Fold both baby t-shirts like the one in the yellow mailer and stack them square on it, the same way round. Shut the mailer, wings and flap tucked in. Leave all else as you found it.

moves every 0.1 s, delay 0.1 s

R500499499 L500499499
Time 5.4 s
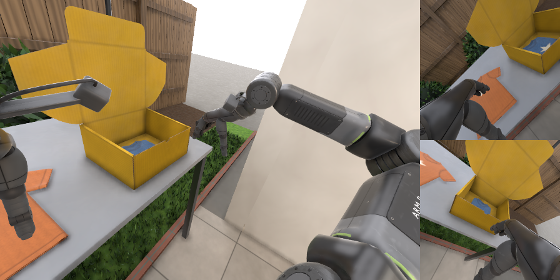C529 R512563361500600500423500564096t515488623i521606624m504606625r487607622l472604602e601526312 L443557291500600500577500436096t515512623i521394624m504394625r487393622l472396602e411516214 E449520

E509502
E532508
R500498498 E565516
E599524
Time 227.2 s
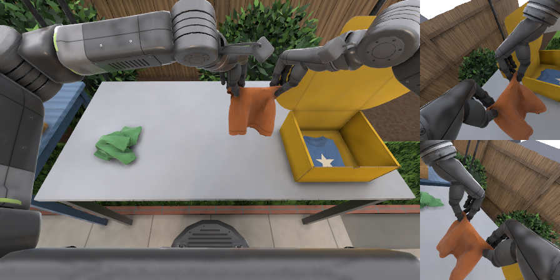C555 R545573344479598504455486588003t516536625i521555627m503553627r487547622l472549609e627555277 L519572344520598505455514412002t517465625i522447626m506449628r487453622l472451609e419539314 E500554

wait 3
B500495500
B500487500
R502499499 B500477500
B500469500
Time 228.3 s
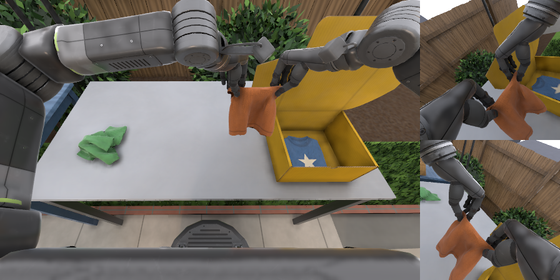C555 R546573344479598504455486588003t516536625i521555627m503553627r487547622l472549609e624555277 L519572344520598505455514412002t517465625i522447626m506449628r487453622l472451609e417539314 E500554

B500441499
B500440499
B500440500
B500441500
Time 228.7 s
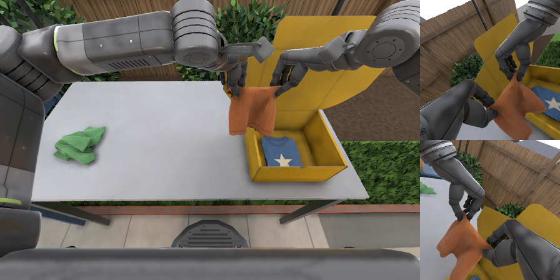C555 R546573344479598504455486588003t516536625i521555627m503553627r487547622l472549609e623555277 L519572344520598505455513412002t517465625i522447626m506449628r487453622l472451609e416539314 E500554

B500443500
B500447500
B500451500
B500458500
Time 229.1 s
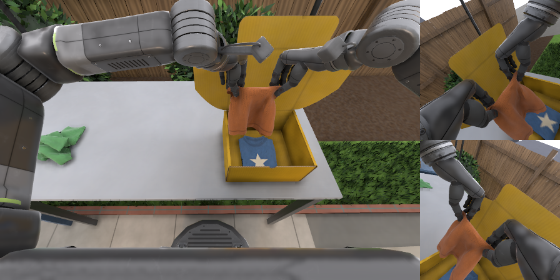C555 R545573344479598504455486588003t516536625i521555627m503553627r487547622l472549609e623555277 L519572344520598505455513412002t517465625i522447626m506449628r487453622l472451609e416539314 E500554

B500465500
B500473500
B500480500
B500489500
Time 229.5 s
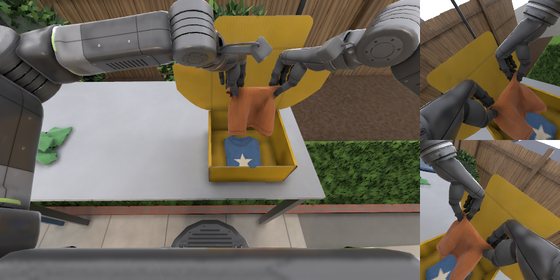C555 R545573344479598504455486588003t516536625i521555627m503553627r487547622l472549609e624555278 L518572344520598505455513412002t517465625i522447626m506449628r487453622l472451609e416539314 E500554

hold
hold
hold
hold
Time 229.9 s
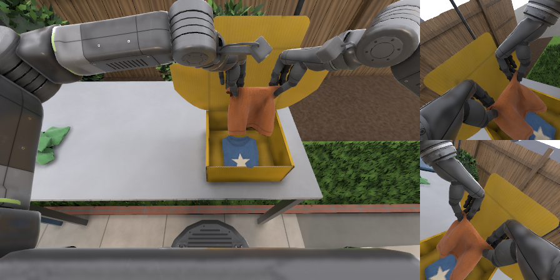C555 R545572344479598504455487588003t516536625i521555627m503553627r487547622l472549609e626555278 L518572344520598505455514412002t517465625i522447626m506449628r487453622l472451609e418539314 E500554

hold
R501499499
hold
hold
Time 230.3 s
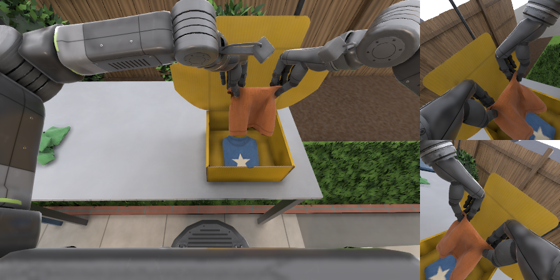C555 R545573344479598504455486588003t516536625i521555627m503553627r487547622l472549609e626555277 L519572344520598505455513412002t517465625i522447626m506449628r487453622l472451609e419539314 E500554

hold
hold
hold
hold
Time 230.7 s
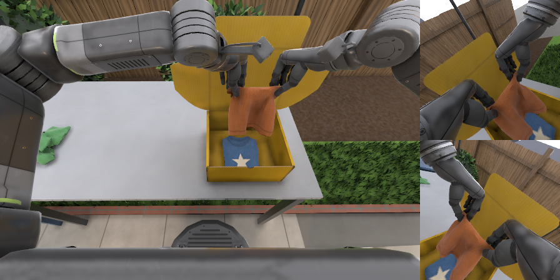C555 R545573344479598504455486588003t516536625i521555627m503553627r487547622l472549609e627555277 L519572344520598505455514412002t517465625i522447626m506449628r487453622l472451609e419539314 E500554

hold
hold
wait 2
R499503501503500499500 L499503501503500501500
R500507503506500498500 L500508503506500501500
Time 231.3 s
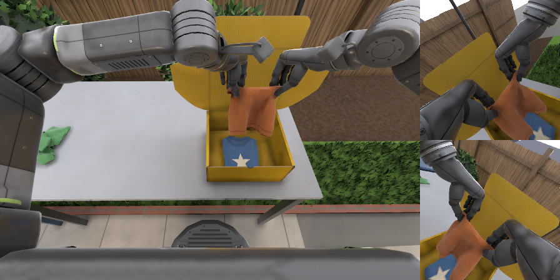C555 R545573344479598504455486588003t516536625i521555627m503553627r487547622l472549609e627555277 L519572344520598505455514412002t517465625i522447626m506449628r487453622l472451609e419539314 E500554

R500511504508500498500 L500511504508500502500
R500512504509500498500 L500511505509500502500
R500512505509500498500m501487493 L500512505509500502500
R500513505510500498500 L500514506509500502500
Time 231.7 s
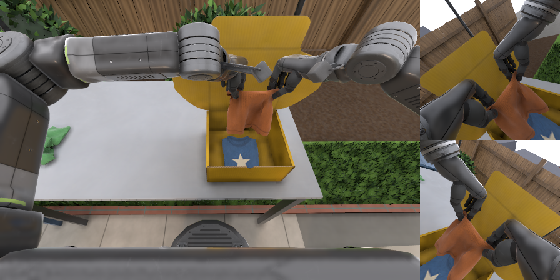C555 R546578347482597516454477586003t516536625i521555627m503553627r487547622l472549609e627557275 L520577347517597516455523414002t517465625i522447626m506449628r487453622l472451609e420541315 E500554

R501515507511500498500 L500516506510500502500
R501517508511500498500i498475490m504487494 L501517507511501502500
R501518508511500498500 L501518508512500502500
R501518508511500498500 L500518509511500501500e503513501
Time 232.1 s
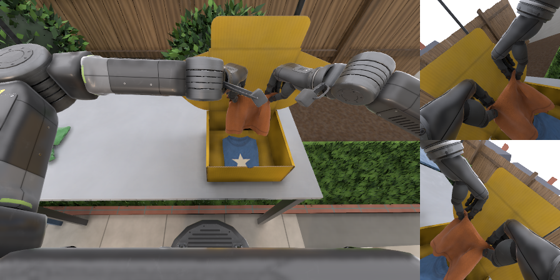C555 R546584351485595529453467582002t516537625i521556627m501552627r487547622l472549609e628560273 L520584350515595529454532417002t517465625i522447627m506448628r487453622l472451609e421545316 E500554

R501518509511500499500t503535483 L500519509511500500500e504513501
R500518509511500500500 L499518510510500500500e501517500
R500518509509501500500 L498518509509500500500e503517500
R499516509509501500500 L498517508509500500500
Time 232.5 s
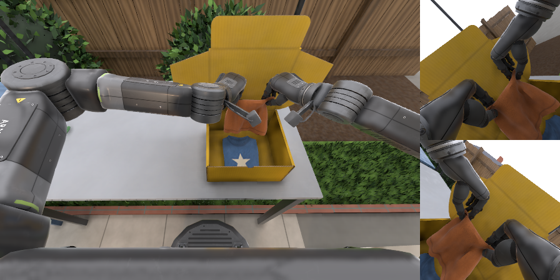C555 R547592356486588544453455575002t517536625i521555627m502552627r487547622l472549609e629566270 L521592356514589544453545424002t517465625i522447627m506448628r487453622l472451609e423552316 E500554

R499516508508500500500 L498517508508500500500
R499515507508500500500 L498514508508500500500
R499514507507500500500 L498513507507500500500
R499512506506500500500 L498513506506500500500
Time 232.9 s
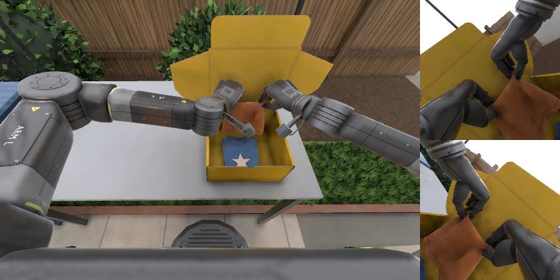C555 R547599360486583554453446570002t517536625i521555627m502552627r487547622l472549609e627572269 L520599360513583554453553430002t517464625i522446627m506448628r487453622l472451609e423558315 E500554

R499506504504500500500 L498507504504500500500
hold
hold
L498499499
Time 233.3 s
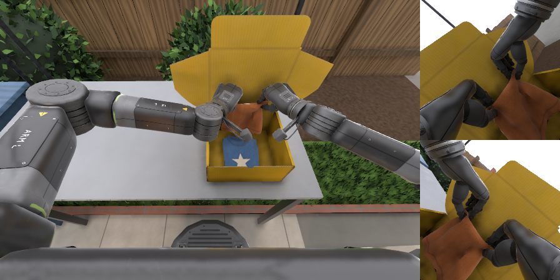C555 R546602362486580558453443568002t517536625i521555627m502552627r487547622l472549609e626576268 L520602361514581558453556432002t517464625i522446627m506448628r487453622l472451609e423562315 E500554

hold
hold
hold
hold
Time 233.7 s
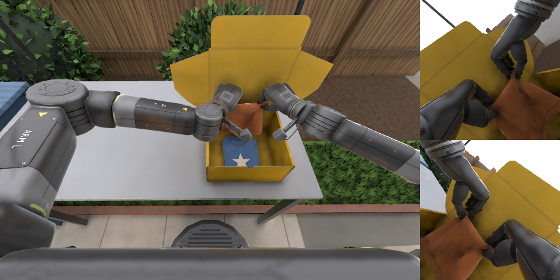C555 R546602362486580558453443568002t517536625i521555627m502552627r487547622l472549609e626576268 L520602361513581558453556432002t517464625i522446627m506448628r487453622l472451609e423562315 E500554

hold
hold
hold
hold
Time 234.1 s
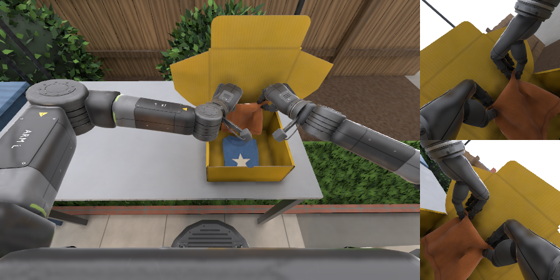C555 R546602362486580558453443568002t517536625i521555627m502552627r487547622l472549609e626576268 L520602361513581558453556432002t517464625i522446627m506448628r487453622l472451609e423562315 E500554

hold
hold
hold
hold
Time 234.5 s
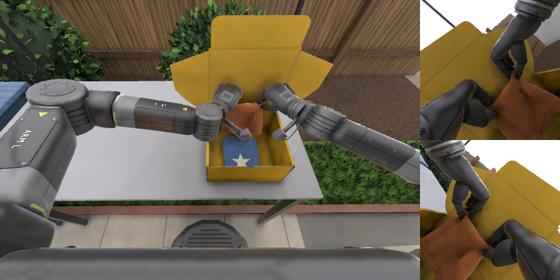C555 R546602362486580558453443568002t517536625i521555627m502552627r487547622l472549609e626576268 L520602361513581558453556432002t517464625i522446627m506448628r487453622l472451609e423562315 E500554

hold
hold
hold
hold
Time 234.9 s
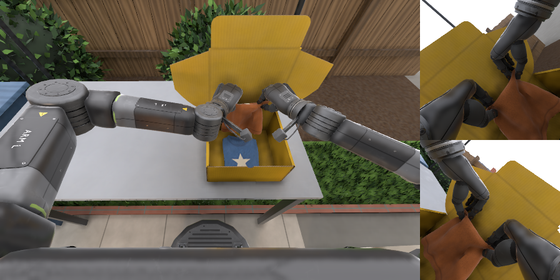C555 R546602362486580558453443568002t517536625i521555627m502552627r487547622l472549609e626576268 L520602361513581558453556432002t517464625i522446627m506448628r487453622l472451609e423562315 E500554

hold
hold
hold
hold
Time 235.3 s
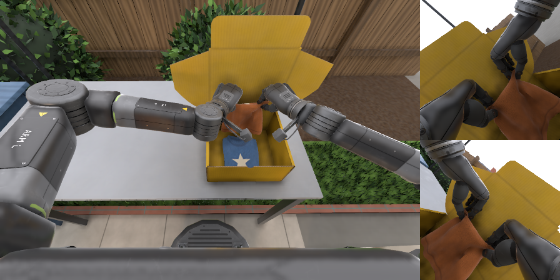C555 R546602362486580558453443568002t517536625i521555627m502552627r487547622l472549609e626576268 L520602361513581558453556432002t517464625i522446627m506448628r487453622l472451609e423562315 E500554

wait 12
R499501500503500500500 L498501500503500500500
R499503501506500500500 L498503501506500500500
R499505501507500500500 L498505501507500500500
R499505501508500500500 L498505501508500500500
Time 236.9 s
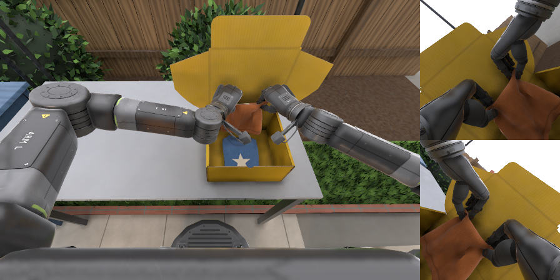C555 R546603362486577562453440565002t517536625i521555627m502552627r487547622l472549609e626578267 L520603362513578562453560435002t517464625i522446627m506448628r487453622l472451609e423563315 E500554

R498506501508500500500 L498506501508500500500e501509498
R498506500508500500500e495515492 L498507500508500500500e503509498
R499506500508500500500 L498507500508500500500e503510498
R499508499508500500500 L498509499508500499500e503512498
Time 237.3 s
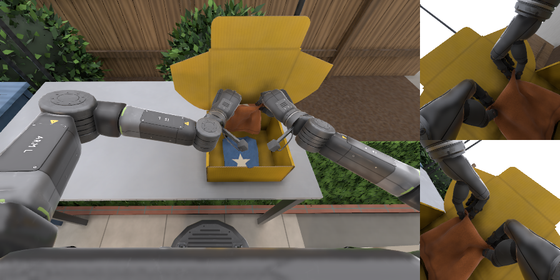C555 R546606363485570570453433557002t517537625i521555627m502552627r487547622l472549609e624585264 L520606363513570570453567442002t517464625i522446627m506448628r487453622l472451609e424568314 E500554

R499509499507501500500 L498510499507500499500
R499510499506501500500 L499510498506500500500
R499510499506500500500 L499511498505500500500
R500512498505500500500 L499512499505500500500
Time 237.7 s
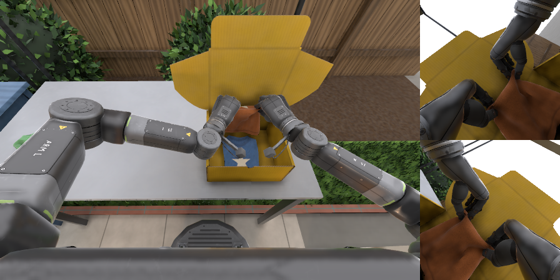C555 R546610364486563576453428551002t517537625i521555627m502552628r487547622l472549609e620593260 L520610363514563576453572449002t517464625i522446627m506448628r487453622l472451609e425572313 E500554

R500511498504500500500 L499511498504500500500
R499509497 L499509497
R499507494499500499500 L498507494499500500500
R500506491497500499500 L498505490497500500500
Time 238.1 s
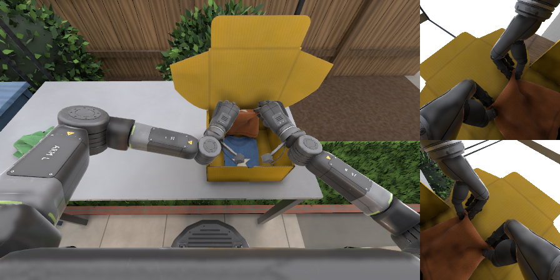C555 R546614363486560579453426548002t517537625i521555627m502552628r487547622l472549609e616601255 L520614363514560579453574452002t517464625i522446627m506448628r487453622l472451609e426577312 E500554

R500504488496500500500 L499504488496500500500e500500500
R499505486495500500500 L499505487495500500500
R499504487495500500500 L499504487495500500500
R499504488494500500500 L498505488494500500500
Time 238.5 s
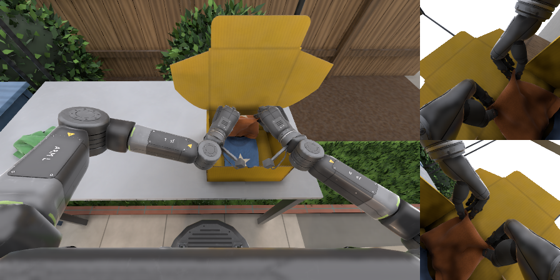C555 R546617359486564575453429552002t517537625i521555627m502552627r487547622l472549609e619598253 L520617359514564575453571448002t517464625i522446627m506448628r487453622l472451609e426577311 E500554

R499504489494500500500 L498504489494500500500
R499504490494500500500 L499505489494500500500
R500505490494500500500 L499505490494500500500
R500504490494500500500 L499504490495500500500e500498500
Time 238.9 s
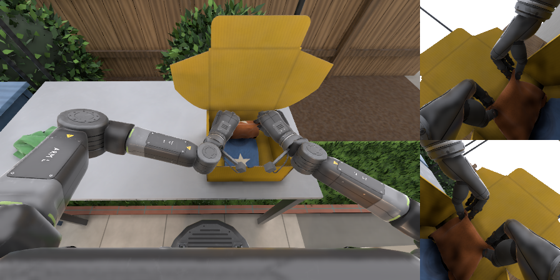C555 R546620353486571569453434558002t517536625i521555627m502552627r487547622l472549609e622594253 L520620353514571569453566441002t517464625i522446627m506448628r487453622l472451609e425578311 E500554

R500504490495500500500 L499503491495500500500
R499504491495500499500 L499503491495500500500
R499504491495500499500 L498505490495500500500
R500502491496500500500 L498504491496500500500
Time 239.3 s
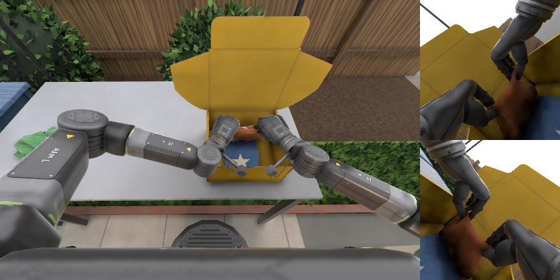C555 R546623350486576563453439563002t517536625i521555627m502552627r487547622l472549609e624591253 L520622349514576563453561436002t517464625i522446627m506448628r487453622l472451609e425579311 E500554

R500502494497500500500
L499499498499500500500
hold
hold
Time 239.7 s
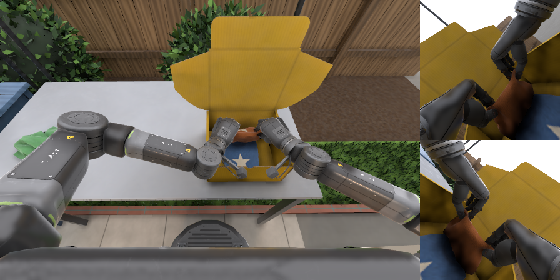C555 R546624348486578560453441566002t517536625i521554627m502552627r487547622l472549609e625589254 L520623347514578561453559435002t517464625i522446627m506448628r487453622l472451609e425579311 E500554

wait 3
R499501496498500500500 L498502496498500500500
R499503492496500500500 L498504492496500501500
R499504490495500499500 L499505490494500501500
R500505489494500499500 L499505489494500500500
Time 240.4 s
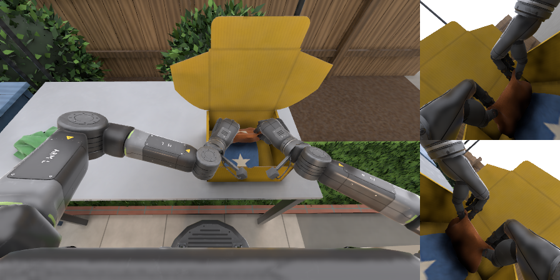C555 R546625346486580558453443567002t517536625i521554627m503552627r487547622l472549609e625589253 L520625346513580559453557433002t517464625i522446627m506448628r487453622l472451609e424580310 E500554

R500506489494500499500 L499506489494500500500
R500506489493500499500 L499507489493500501500e502499501
R499507489493500499500 L499507489493500501500e502498502
R499508489493500499500 L499507489493500501500
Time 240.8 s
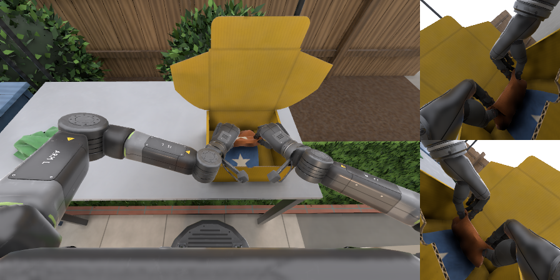C555 R546627341487585551452449572002t517536625i521554627m503552627r487547622l472549609e627586254 L520628341513585551452550428002t517464625i522446627m506448628r487453622l472451609e425580310 E500554

R499508488492499498500 L499508488492500501500
R500508488491499498500 L499508489491501502500
R500509489491499498500 L499509489491502502500
R499510490491499498500e502491507 L499509489491502502500
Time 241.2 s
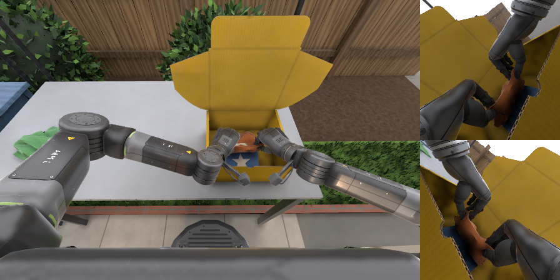C555 R546631336488590541451459576002t517536625i521554627m503552627r487547622l472549609e628583255 L520631336511591541451541423002t517465625i522446627m506448628r487453622l472451609e425580310 E500554

R499509490491498498500 L499510490491501502500
R500509491491498497500 L499509491491501502500
R500509492491499497500 L499509492491502502500
R500508493491499498500 L499508493492502502500
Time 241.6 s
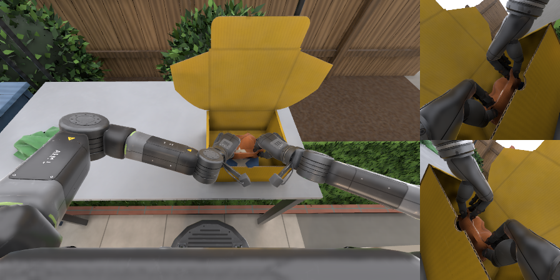C555 R546636332490595529448470580002t517536625i521554627m503552627r487547622l472549609e628580257 L520636332509595529448529419002t517465625i522447627m506448628r487453622l472451609e425580310 E500554

R499507493492499498500 L498507494492501502500
R500507493492499498500 L499506494492501502500e501495503
R500506494492498498500 L499506495493501501500e501495503
R500505495493498498500 L499505495493501501500
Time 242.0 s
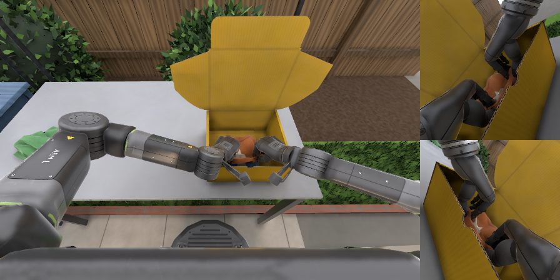C555 R546639329492598519446479582002t517536625i521554627m503551627r487547622l472549609e628579260 L520639329507598518446520418002t517465625i522447627m506448628r487453622l472451609e425580311 E500554

R499505496494499499500 L499505496493501501500
R499505496494499499500 L499504497494501501500
L498502498497501501500
R500500499498500499500
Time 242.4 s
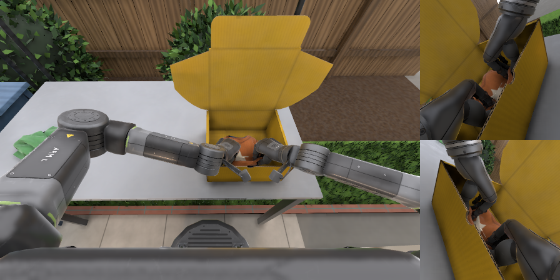C555 R546642327493599508444489582001t517536625i521554627m503551627r487547622l472549609e628579262 L520642327506600508445510417002t517465625i522447627m506449628r487453622l472451609e426578311 E500554

hold
hold
hold
R500500499497499499500t502535484 L498500499497501501500t502466484
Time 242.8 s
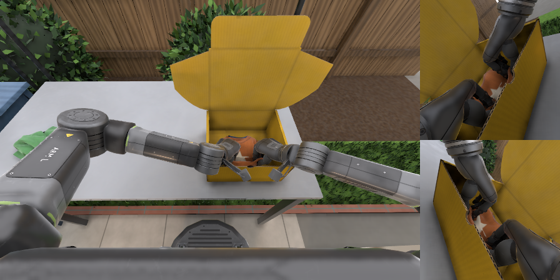C555 R546642327494600507444491582001t517536625i521554627m503551627r487547622l472549609e628578263 L520642326506600507444509417002t517465625i522447627m506449628r487453622l472451609e426578311 E500554

R501500498495498498500t501525490i498485494m502495496r500505500l499505501 L498500498494502502500t501476490i498514494m498507495r500495501l499495501
R501499498494498498500t499505497i500501498m501508498r500513501l499514501 L497499498493502502500t499495497i499498499m498493498r500490500l499488501
R501499498493498498500t498491499i500512500m501515499r499520500l500520500 L497499498494502501500t498509499i500487500m498485498r499480500l500482500
R501499498493498498500t498487499i501513498r500516500 L497499498494502501500t498512500i500486499m500486499r500484500
